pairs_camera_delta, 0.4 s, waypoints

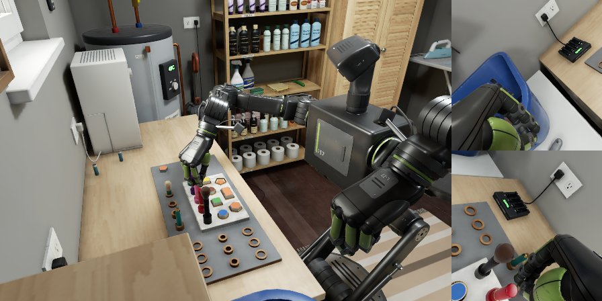R -79 93 916, 3 87 49, -65 39 -65, 0, tips 15 43 123, 24 50 125, 6 52 124, -10 42 58, -22 42 52. L 194 146 479, 3 88 48, 97 -14 19, 0, tips 15 -41 123, 24 -49 125, 6 -50 125, -10 -41 61, -22 -40 55. Camera 674, -3 -87 -49

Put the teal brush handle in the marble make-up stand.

R: position x=-53 y=+32 z=-37 rotation rx=+0.5 ry=+4.7 rz=+2.1 grip=+26 thumb thumb_x=+0 thumb_y=-17 thumb_z=+1 index index_x=+0 index_y=+17 index_z=+0 middle middle_x=+0 middle_y=+15 middle_z=+1 ring ring_x=+0 ring_y=-1 ring_z=+8 little little_x=+1 little_y=-2 little_z=+7 | L: position x=+0 y=+1 z=-1 thumb thumb_x=+1 thumb_y=-2 thumb_z=-1 index index_x=-1 index_y=+1 index_z=-1 middle middle_x=+0 middle_y=+1 middle_z=-1 ring ring_x=+0 ring_y=+0 ring_z=+0 little little_x=+0 little_y=-1 little_z=+0
